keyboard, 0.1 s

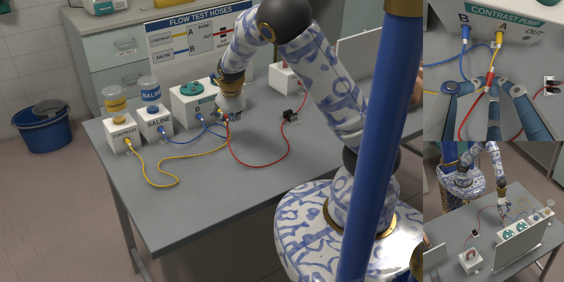R 19 639 1049, -2 88 47, 100 -1 6, 7, tips 0 -23 145, 10 -1 149, 1 1 146. Base. Camera 720, -4 57 82, 100 6 0

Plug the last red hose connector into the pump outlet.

> d15 f3 w13 q2 z22
